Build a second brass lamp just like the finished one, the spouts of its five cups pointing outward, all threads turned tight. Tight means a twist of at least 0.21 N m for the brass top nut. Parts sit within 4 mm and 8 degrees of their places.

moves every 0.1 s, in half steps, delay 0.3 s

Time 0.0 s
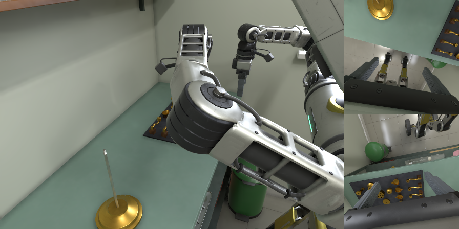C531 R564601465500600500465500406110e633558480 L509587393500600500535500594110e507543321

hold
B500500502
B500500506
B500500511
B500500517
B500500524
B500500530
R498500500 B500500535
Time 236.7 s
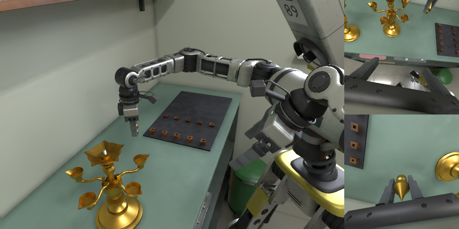C531 R458626429500600500515500401031e512573478 L534586353450582528550500587110e582554269

R502454500e502456502 L502456500e502456500
R500450500e502454502 L500452500e500454500
R500456500e500456500 L500458500e500458500
R500470500e500466502 L500470500e500468500
R500486500 Le500484498
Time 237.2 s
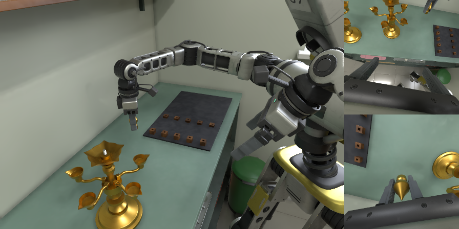C531 R458616429500600500515500401031e512564478 L534576353450582528550500587110e582544269

hold
hold
hold
hold
B500500502
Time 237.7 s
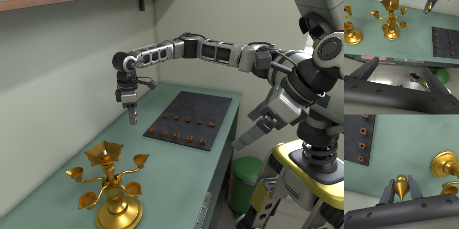C531 R458613430500600500515500401031e512560478 L534573353450582528550500587110e582540269

B500500513
B500500529
R500498496 B500500541
L500500496 B500500541
B500500529
hold
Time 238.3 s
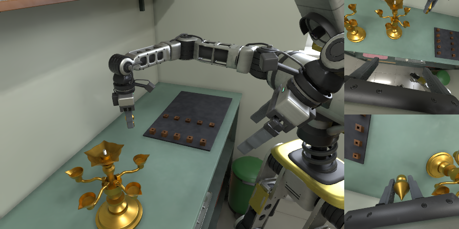C531 R456613418500600500522500402031e505560471 L537573348448582525543500590110e591540268

R500500504 L500500504
hold
hold
hold
R499488494
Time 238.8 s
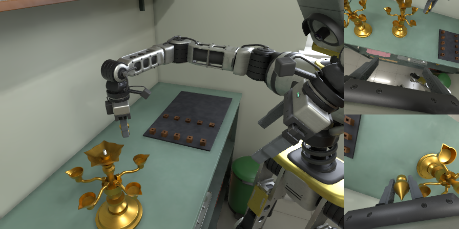C531 R454613411500600500527500404031e501560466 L539573344447582522538500592110e597540267

R498474486
R497454471
R497440457
R493432439
R491434422
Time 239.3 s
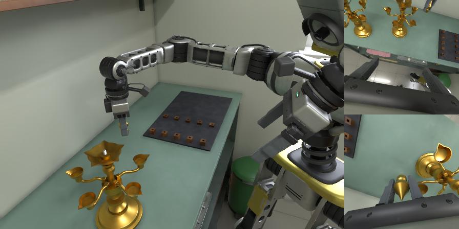C531 R454608408500600500527499404031e500558463 L539573344447582522538500592110e597540267

R489446406
R488462400
R489478404
R490492416
R491502437
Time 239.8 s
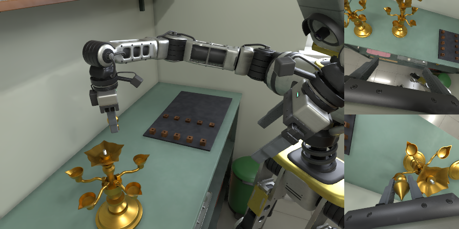C531 R452593389501600500527500404031e496552447 L539573344447582522538500592110e597540267

R495508457
R497506475
R497504488
hold
hold
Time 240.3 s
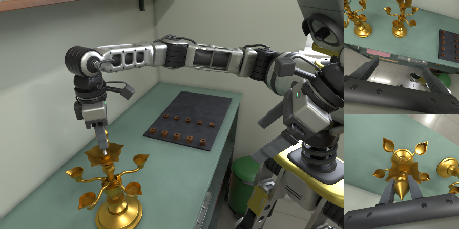C531 R450593370500600500527500404031e496550425 L539573344447582522538500592110e597540267

hold
R500500498
R500504498
R500512498
R500516500
R500516500
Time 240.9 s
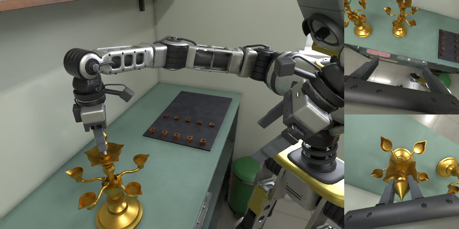C531 R449594370500600500527500404031e496551424 L539573344447582522538500592110e597540267

R500516500
R500520500500500500500
R500524502
hold
hold
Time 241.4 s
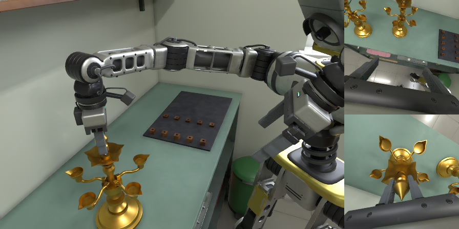C531 R449595369499600499527500404031e495552424 L539572344447582522538500592110e597540267

hold
R500518504
R500510504
R500500504
R500488504
R500480502
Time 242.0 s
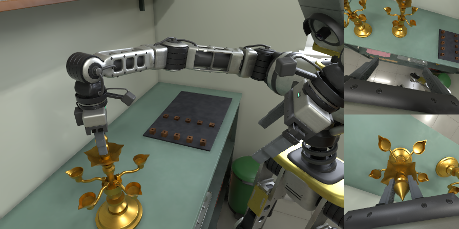C531 R449595369499600499527499404031e495552425 L539573344447582522538500592110e597540267

R500480498
R500490498
hold
hold
hold
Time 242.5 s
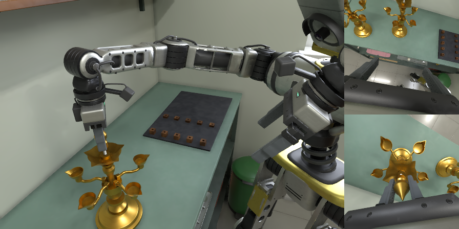C531 R449592370500600500527500404031e496550424 L539573344447582522538500592110e597540267

R502504500496500500500
R502510500492500499500
R500516500492500497500
R500518500
R500516498500500500500
R500512500
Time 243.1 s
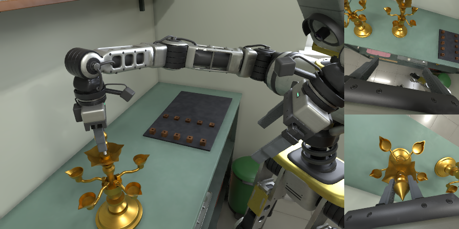C531 R449594370500600496527496404031e495552426 L539573344447582522538500592110e597540267

R500510500
R500508500
R500504500
hold
hold
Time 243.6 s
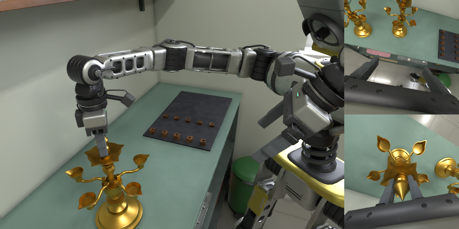C531 R449598370501600495527495404031e495553427 L539573344447582522538500592110e597540267

R498504498500522500500
R498504498500548500500
R498504498500576500500
R498504498500596500500
R498504498500606500500e502492504
R498504498500610500500
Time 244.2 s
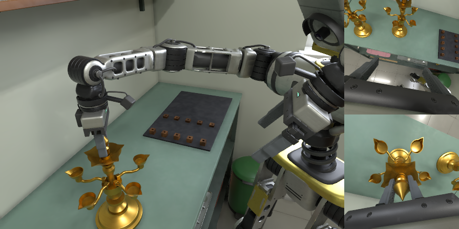C531 R449598370500600496503496400031e495553427 L539573344447582522538500592110e597540267

R498504498500610500500
R498504498500610500500
R498504498500610500500
R498504498500610500500
R498504498500610500500
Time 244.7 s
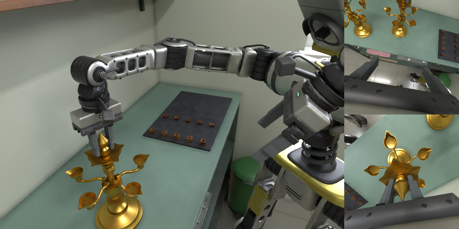C531 R449598370496600498419495442031e495552427 L539573344447582522538500592110e597540267

R498504498500610500500
R500504498500610500500
R500504498500610500500
R500504498500610498500
R498504498500610500500
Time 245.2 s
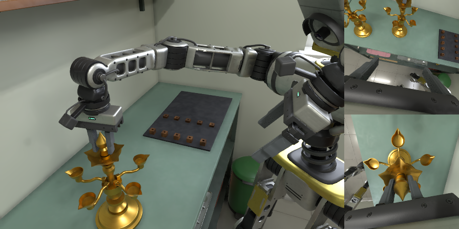C531 R449598370496600502408495539031e495551425 L539573344447582522538500592110e597540267

R498504498500610500500
R498504498500610500500e503494488
R498504498500610500500
R498504498500610500500
R498504498500610500500
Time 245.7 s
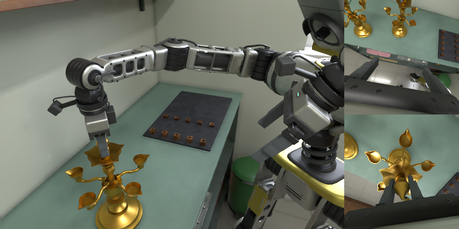C531 R449598370499600505474495597031e496551422 L539573344447582522538500592110e597540267

R498504498500610500500
R498504498500610500500
R498504498500610500500
R498504498500610500500
R498504498500606500500
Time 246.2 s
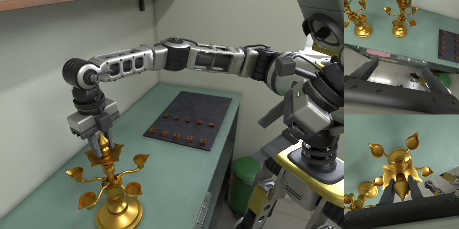C531 R450598370504600503568495573031e496550421 L539573344447582522538500592110e597540267

R498504498500588500500
R498504498500564500500
R498504498500534500500
R498504498500512500500
hold
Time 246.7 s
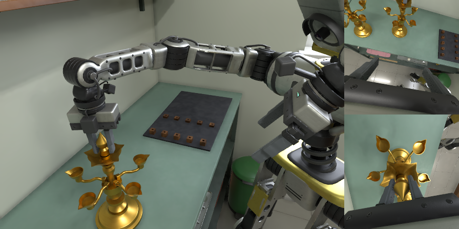C531 R450598370504600499599496487031e496550423 L539573344447582522538500592110e597540267

hold
R498500500
hold
hold
hold
R500500500
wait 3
R500500500500500500510
R500500500500500500509
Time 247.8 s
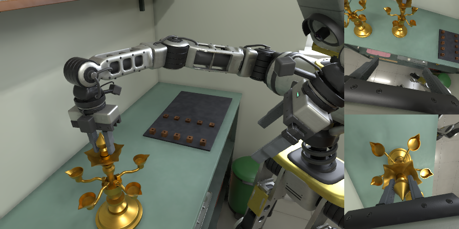C531 R450598370504600498596496472031e496550424 L539573344447582522538500592110e597540267

hold
hold
R500502500500496500500
R498504500500476500500
R498504500500450500500
R500502500500422500500
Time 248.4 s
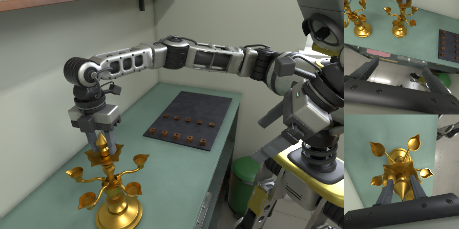C531 R450598370504600498596496473040e496550424 L539573344447582522538500592110e597540267

R500500502500402502500
R500500502500392502500
R500500500500390502500
R498500500500390502500
R498500500500390500500
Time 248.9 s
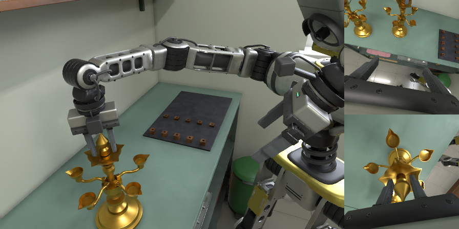C531 R449599370504600501589496546040e496551422 L539573344447582522538500592110e597540267

R500500500500390500500
R500500500498390500500
R500500500498390500500
R498502500498390500500
R498502500498390500500
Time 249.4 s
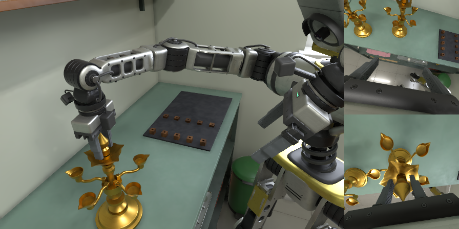C531 R449599370501600503507497600040e496551423 L539573344447582522538500592110e597540267

R500500500498390500500
R500498500498390500500
R500500500498390500500
R498500500500392500500
R498500500500392500500
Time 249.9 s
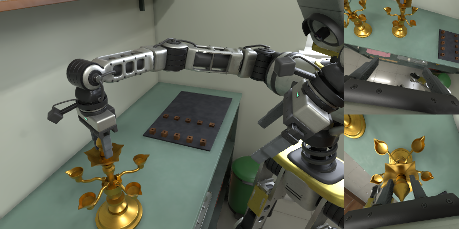C531 R449599370499600501418498557040e495552425 L539573344447582522538500592110e597540267

R500500498498390500500
R502500500498390500500
R500500500500390500500
R500500500502390498500
R502500498502390498500
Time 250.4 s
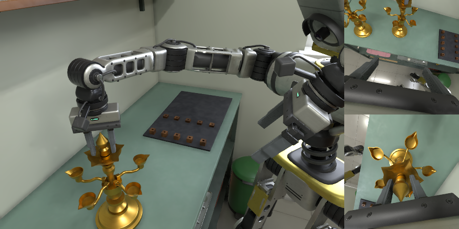C531 R449599370499600499408498460040e495553426 L539573344447582522538500592110e597540267

R502500500500390500500
R500500500500390500500
R498500502500396500500
R500500500502416500500
R500500500502440500500
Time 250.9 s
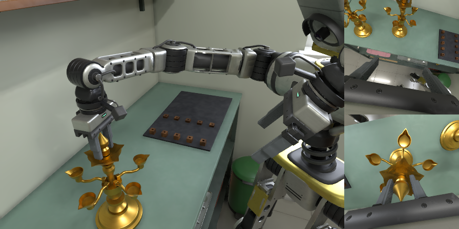C531 R449599370500600499487499401040e495554425 L539573344447582522538500592110e597540267

R500500500500468500500
hold
hold
R500500500500502500460
hold
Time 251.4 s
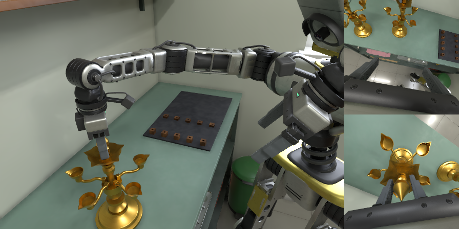C531 R449599370500600500534500406040e495554424 L539573344447582522538500592110e597540267

R500500500
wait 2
R500500500500514500500
R500500500500536500500
R500500500500564500500e502490502
R500500500500590500500
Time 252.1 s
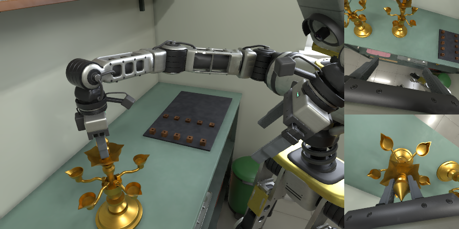C531 R449599370500600500532500405031e495554424 L539573344447582522538500592110e597540267

R500500500500604500500
R500500500500610500500
R500500498500610500500
R500500498500610500500
R500500498500610500500
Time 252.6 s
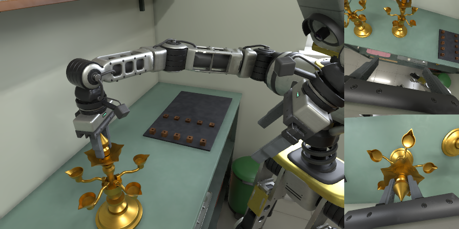C531 R449599370500600500460500409031e495553425 L539573344447582522538500592110e597540267

R500500498500610498500
R498500498500610498500
R498500498500610500500
R498500498500610500500
R498500498500610500500
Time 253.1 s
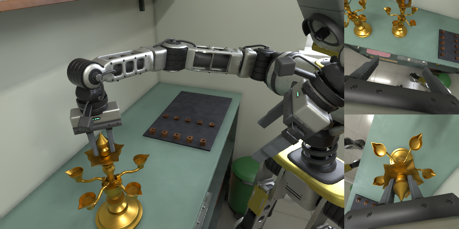C531 R449599370500600500401500487031e495552425 L539573344447582522538500592110e597540267

R496500498500610500500
R496500498500610500500
R496500498500610500500
R496500498500610500500
R496500498500610500500
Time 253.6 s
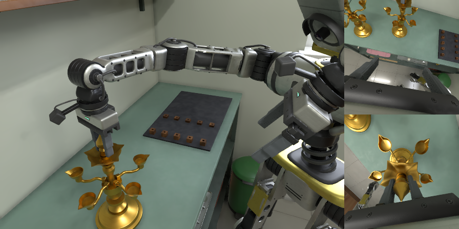C531 R450599370500600500438500578031e495552425 L539573344447582522538500592110e597540267

R496500500500612500500
R496500500500612500500
R496500500500610500500e502490498
R496500500500610500500
R496500502500610500500
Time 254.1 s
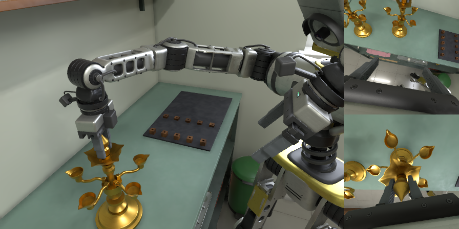C531 R450599370500600500535500594031e495552425 L539573344447582522538500592110e597540267

R496500502500610500500
R498500502500610500500
R498500502500596500500
R498500502500574500500
R498500502500546500500
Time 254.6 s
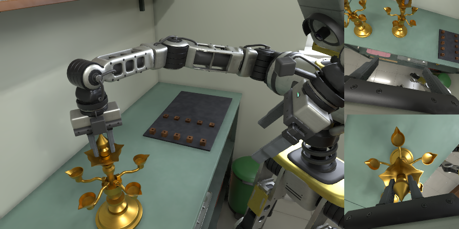C531 R449599370500600500598500519031e496550425 L539573344447582522538500592110e597540267

hold
R498500502500504500500
hold
R500500502500500500510
R500500502500500500509
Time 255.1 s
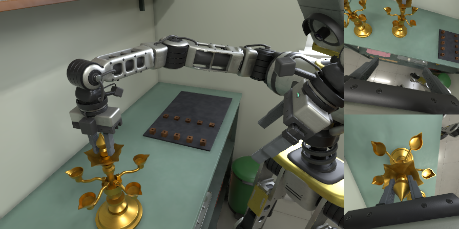C531 R449599370500600500596500472031e496550425 L539573344447582522538500592110e597540267

hold
R500500500
hold
R500500500500484500500
R500500500500462500500
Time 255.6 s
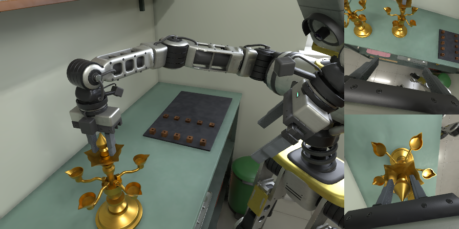C531 R449599370500600500596500472040e496550425 L539573344447582522538500592110e597540267

R500500500500436500500
R500500500500410500500
R500500500500396500500
R500500500500390500500
R500500500500390500500
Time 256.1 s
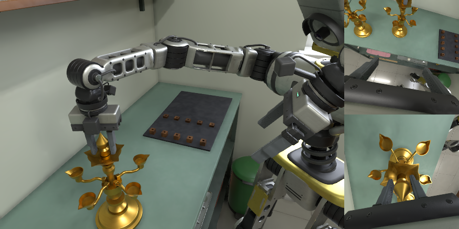C531 R449599370500600500599500517040e496550425 L539573344447582522538500592110e597540267

R500500500500390502500
R500500498500390502500
R500500500500390500500
R500502500500390500500
R500502500500390500500
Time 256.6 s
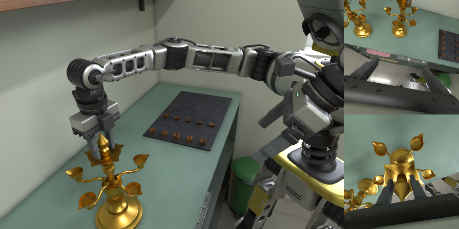C531 R449599370499600500537500593040e495551425 L539573344447582522538500592110e597540267

R500500500500390500500
R500498500500390500500
R500500500500390500500
R500500500500392500500
R500500500498392500500
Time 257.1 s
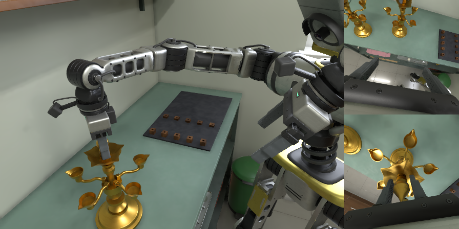C531 R449599370500600500439500579040e495552425 L539573344447582522538500592110e597540267

R500500500498390500500
R500500500500390502500
R500500500500390502500
R500500500500390500500
R500500500500390500500
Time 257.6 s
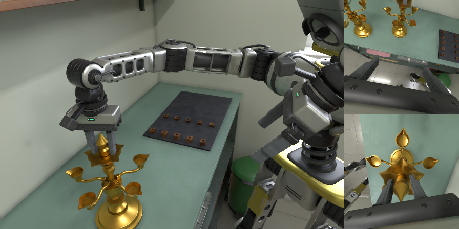C531 R449599370500600500401500490040e495553425 L539573344447582522538500592110e597540267

R500500500500390500500
R500500500500390500500
R500500500500390500500
R500500500500390500500
R500500500500406500500
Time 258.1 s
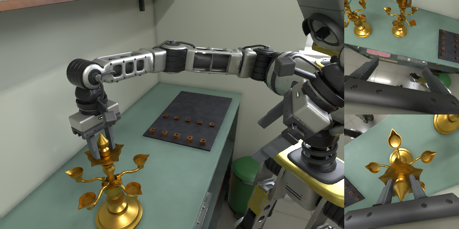C531 R449599370500600500458500409040e495554425 L539573344447582522538500592110e597540267

R500500500500428500500
R500500500500454500500
hold
hold
R500500500500500500460
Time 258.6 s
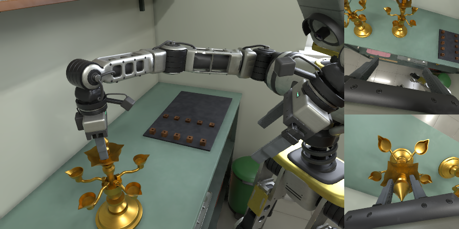C531 R449599370500600500532500405040e495554425 L539573344447582522538500592110e597540267

hold
hold
hold
hold
R500500500500514500500
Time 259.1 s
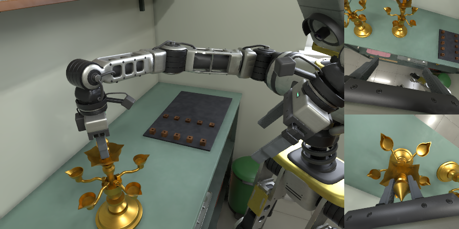C531 R449599370500600500534500406031e495554425 L539573344447582522538500592110e597540267

R500500500500536500500e502494502
R500500500500566500500
R500500500500592500500
R500500500500604500500
R500500500500608500500
R500500500500610500500
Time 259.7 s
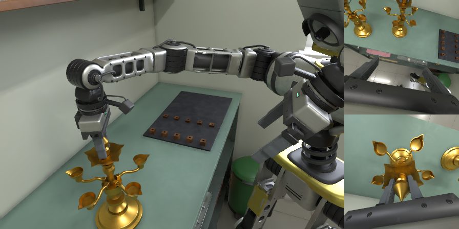C531 R449599370500600500488500401031e495553425 L539573344447582522538500592110e597540267

R500500498500610500500
R500500498500610498500
R498500498500610498500
R498500498500610498500
R498500498500610498500
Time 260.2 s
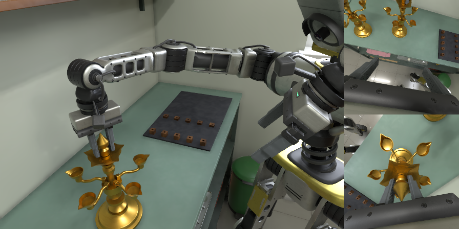C531 R449599370500600499414500449031e495553425 L539573344447582522538500592110e597540267

R498500498500610498500e502490496
R498500498500610498500
R498500498500610500500
R496500498500610500500
R496500498500610500500
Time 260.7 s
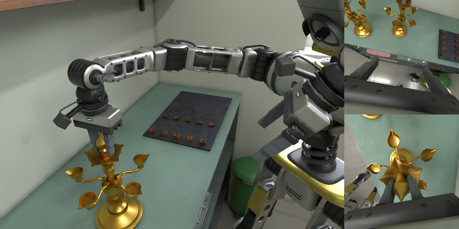C531 R449599370500600500417500556031e495552425 L539573344447582522538500592110e597540267

R496500498500612500500
R496500500500612500500
R496500500500610500500
R496500500500610500500
R496500500500610500500
